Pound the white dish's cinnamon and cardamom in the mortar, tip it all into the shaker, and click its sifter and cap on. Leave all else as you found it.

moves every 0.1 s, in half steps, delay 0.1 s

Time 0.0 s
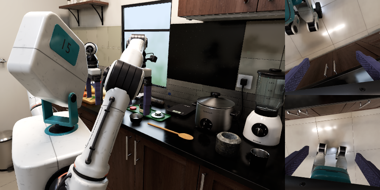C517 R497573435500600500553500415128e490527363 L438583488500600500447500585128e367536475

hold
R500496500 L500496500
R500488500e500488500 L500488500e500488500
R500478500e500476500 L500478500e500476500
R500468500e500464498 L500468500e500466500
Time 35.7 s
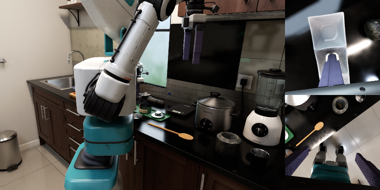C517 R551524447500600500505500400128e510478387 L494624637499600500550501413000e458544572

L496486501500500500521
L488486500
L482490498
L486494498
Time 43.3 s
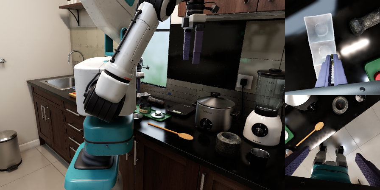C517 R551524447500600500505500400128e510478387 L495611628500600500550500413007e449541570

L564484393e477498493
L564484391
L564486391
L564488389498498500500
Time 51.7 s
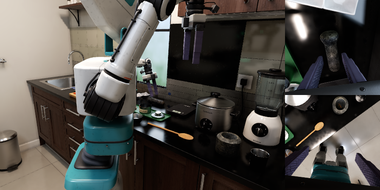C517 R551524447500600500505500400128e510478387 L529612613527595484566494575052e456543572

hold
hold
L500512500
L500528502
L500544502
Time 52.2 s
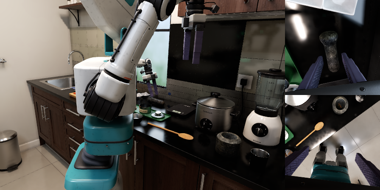C517 R551524447500600500505500400128e510478387 L529613613527595485566493575052e456543572

L498558504502502500500
L498556504
L500544504
L500528502
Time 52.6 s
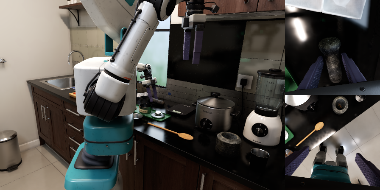C517 R551524447500600500505500400128e510478387 L529624614527595485567493574052e458544572

hold
hold
L502498500500500500460
L502498500500500500460
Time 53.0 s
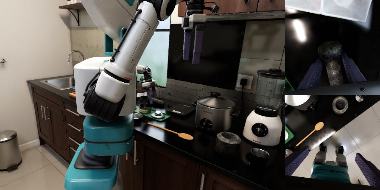C517 R551524447500600500505500400128e510478387 L529628614527595485567493574052e459544572

L500500500500500500460
hold
L500500500500500500460
L500500500500500500490
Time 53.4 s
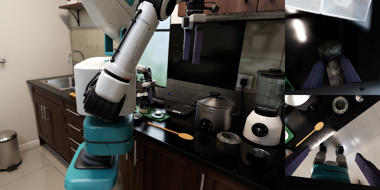C517 R551524447500600500505500400128e510478387 L529627614527595485567493574039e459544572

L500500500500500500490
L500500500500500500490
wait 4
L500470498
L501440494e480500499
L506412483499506496500e472500495
L510396467499512492500
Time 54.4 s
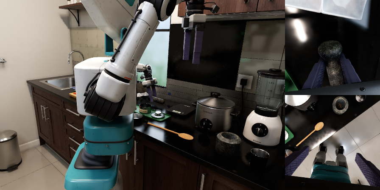C517 R552524447500600500505500400128e510478387 L529622614526596486567493574039e457544572

L523396444501524488500
L534406424502536484500
L541414410504544480500
L544420405505546478500
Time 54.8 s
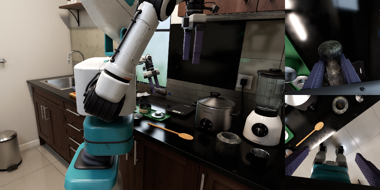C517 R551524447500600500505500400128e510478387 L533601603530594482578486561039e452543571

L545426401505546478500e500508502
L547430399505548476500
L549434395507550475500
L550438393507548473500
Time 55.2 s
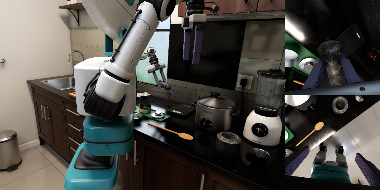C517 R551524447500600500505500400128e510478387 L543585581538589475591470529039e450544571

L550442393510548471500
L550446391510548469500
L550450389512548467500
L550454389514548468500
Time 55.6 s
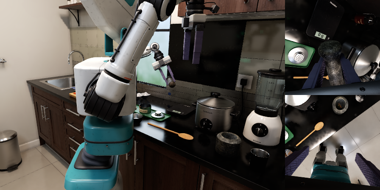C517 R552524447500600500505500400128e510478387 L554573558545583467586450492039e454544572

L550460387514548466500
L551464385515546464500
L553468386517544464500
L553472386517544462500
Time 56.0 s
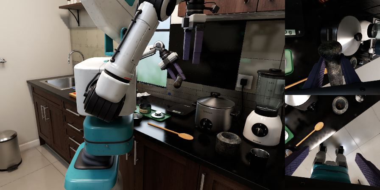C517 R552524447500600500505500400128e510478387 L565565533552575460562434457039e462544573

L553480386517544460500
L553484386519542458500
L553490386521540458500e567496492
L553494386524540457500e572496487
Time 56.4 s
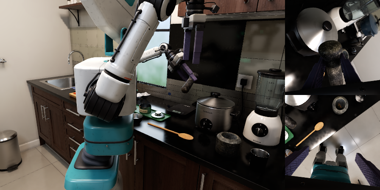C517 R552524447500600500505500400128e510478387 L577561508558566452523430432039e475544573

L555502386524538455500e577498483
L555508386524536455500
L553512386524534455500
L550518387524532455500
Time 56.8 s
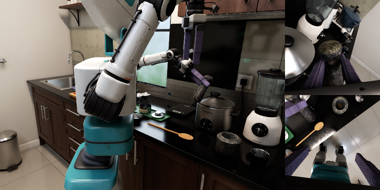C517 R552524447500600500505500400128e510478387 L589561483564555446479444420039e493544569

L550526389524530455500
L550534393526528455500
L549544399526524455500e577532445
L544550407523520459500e568538444
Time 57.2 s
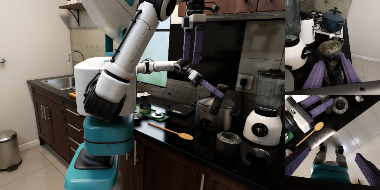C517 R552524447500600500505500400128e510478387 L599567458567544440446473420039e512548559

L531544429516516468500
L520530454511510479500
L512514481505504489500
hold
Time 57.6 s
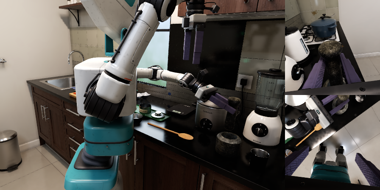C517 R552524447500600500505500400128e510478387 L606577441569535437433498426039e523557550

L502498502
L500498502500500500500
hold
hold
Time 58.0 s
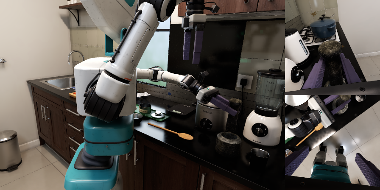C517 R552524447500600500505500400128e510478387 L607577441569535437432500426039e523557549

hold
hold
L500496500
L500494502
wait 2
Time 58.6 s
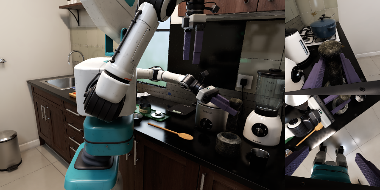C517 R552524447500600500505500400128e510478387 L607577441569535437433500426039e523557549

hold
L494488503495500493500
L491502507493500489500
L493612511500500500500e478568499
L495694507505500511500e478596485
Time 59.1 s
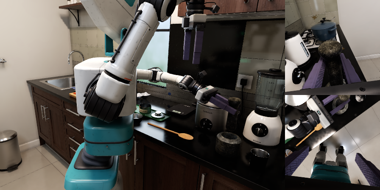C517 R552524447500600500505500400128e510478387 L606577442571530436433501426039e521560550

L498546502502500502500e487552492
L498356498497498496500e511462505
L499340492497500492500
L495448495499502496500
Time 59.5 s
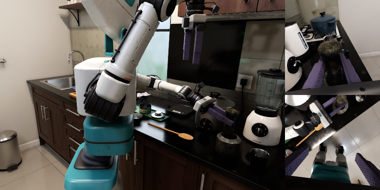C517 R552524447500600500505500400128e510478387 L607584443571531436433500426039e519568549

L500618504503500506500
L501698508506500513500
L498544502500500502500
L496352500497498494500
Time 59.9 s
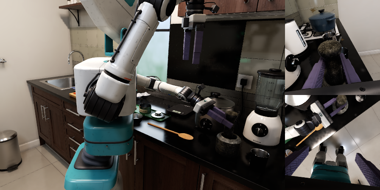C517 R552524447500600500505500400128e510478387 L606597442570532436432500427039e517576548

L499338492497500492500
L497450496
L501618504501500504500e483548494
L501698508507500511500e473574487
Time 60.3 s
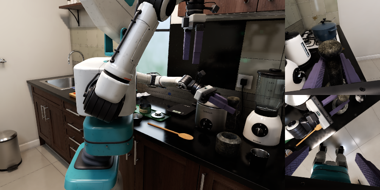C517 R551524446500600500505500400128e510478387 L606577442571530436433501426039e520568549

L498544502502502502500e492516497
L496354498497500494500e521436513
L499340492495500491500e527432507
L497450496498500498500e510478499
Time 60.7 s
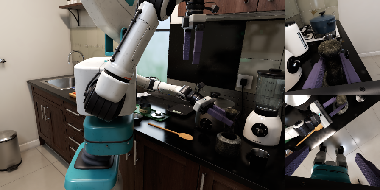C517 R552524447500600500505500400128e510478387 L606584443571530436433501426039e518571549

L501616504503500506500e483550494
L499698508507500511500e471580486
L498544502500500502500e490520499
L496354498495500493500e521438511
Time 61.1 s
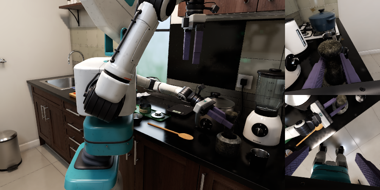C517 R552524447500600500505500400128e510478387 L606597443570533436432501426039e517577547

L499342492e525434509
L497450496e508478503
L501614504503500504500e483550492
L499698508507500511500e474578485
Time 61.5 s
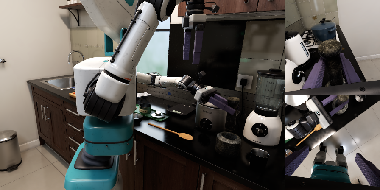C517 R551524446500600500505500400128e510478387 L606577442571530436432501426039e520568549

L498546502500500502500e492520497
L498354498495498493500e521440511
L501340492495500491500
L496450498
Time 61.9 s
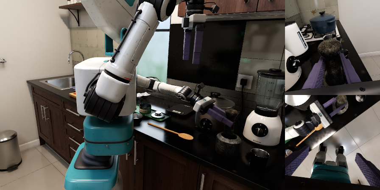C517 R552524447500600500505500400128e510478387 L606584443571530436433500426039e518571549

L499616506503500506500
L499696508506500513500e473576487
L498542502500500502500e494514497
L496354498497500494500e523434511
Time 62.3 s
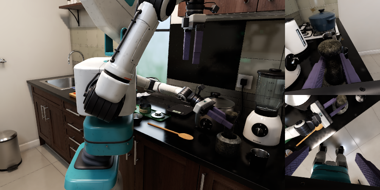C517 R552524447500600500505500400128e510478387 L606597443570532436432500426039e517577547

L501340490497502492500e527432509
L497448496e508480501
L500616504501500504500e481552494
L501698508505500511500e472580484
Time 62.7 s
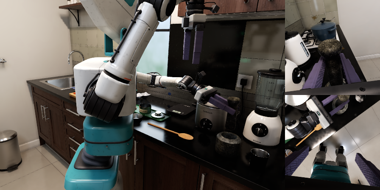C517 R551524446500600500505500400128e510478387 L606577442571530436432501426039e520568549

L498546502500500502500e492520497
L496356498497498494500e523438509
L501340492497500492500
L497426496
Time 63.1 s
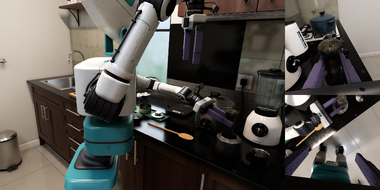C517 R552524447500600500505500400128e510478387 L606585443571530436433501426039e518572549

hold
hold
L500494502
hold
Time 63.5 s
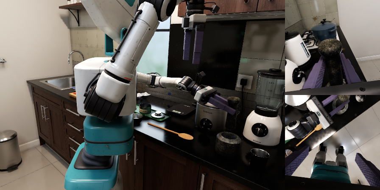C517 R552524447500600500505500400128e510478387 L606576442571529436433501426039e520568549

L500494500
hold
L502514500500500504500
L500620504503500508500
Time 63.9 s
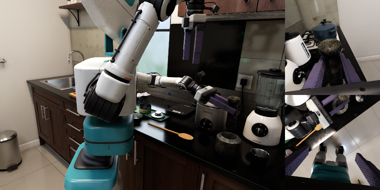C517 R552524447500600500505500400128e510478387 L606576442571529436433501426039e520567549

L495696507507500509500e469584486
L498546502502500502500e492518499
L502350496497500496500e527426511
L503340490e529422510
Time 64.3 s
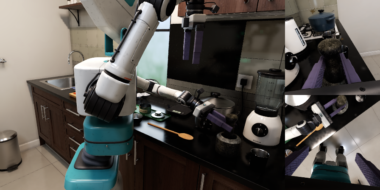C517 R552524447500600500505500400128e510478387 L606597443570531436432500426039e517576548

L496452498498500498500e508478501
L497618506501498504500e478560495
L495698509505500507500e465592488
L496546501500500500500e490522499
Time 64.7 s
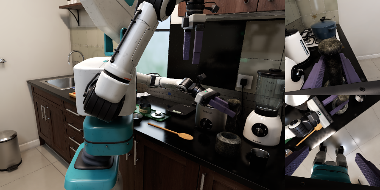C517 R551524447500600500505500400128e510478387 L607586442570532437433500426039e519571548

L500350496496500498500e527428509
L503340492e531420508
L497452496e508476503
L497618506502498502500e478558495
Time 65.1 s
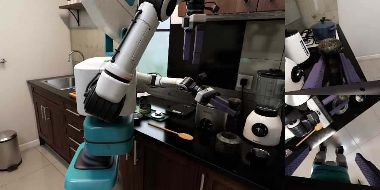C517 R552524447500600500505500400128e510478387 L607576442570532436432500426039e521566549

L497696510505500507500e465590488
L498542502502500502500e490522499
L500350496497498496500e527428511
L503340490
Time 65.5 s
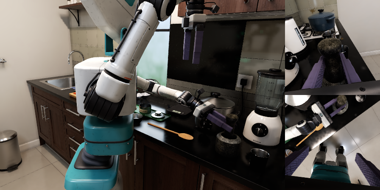C517 R551524447500600500505500400128e510478387 L606596443570533437433500426039e517576548

L497452496
L497614506502500502500
L495694509505500507500
L498544504500500502500
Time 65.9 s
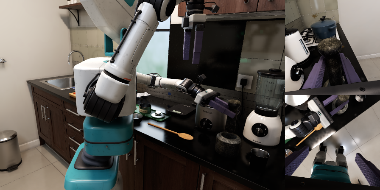C517 R551524447500600500505500400128e510478387 L607586442570532437433500426039e519572548

L500350496496500498500
L503340490497502494500
L497450494
L497618506502500502500e474556495
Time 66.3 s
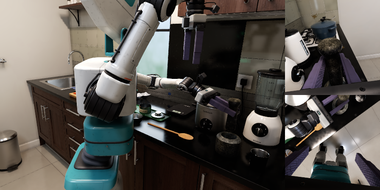C517 R552524447500600500505500400128e510478387 L607577442570532436433500426039e520569548

L497696510505500509500e463584487
L498544502500500502500e490518499
L500352496496498498500e529432512
L503338492497500494500e533426508
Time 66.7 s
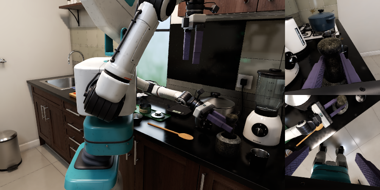C517 R551524447500600500505500400128e510478387 L606597443570533436433499426039e516578547

L497448496
L497616506502500502500
L495696509505500509500e463586487
L498544502502500502500e490516501
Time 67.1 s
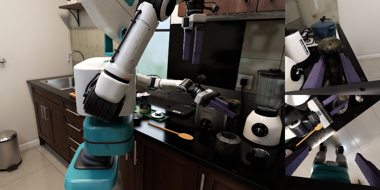C517 R551524447500600500505500400128e510478387 L606587442570532436433500426039e518574548

L502350496499500496500e531428510
L503340492e533426508
L496450498498500498500e508478503
L497616506500500504500e476554495
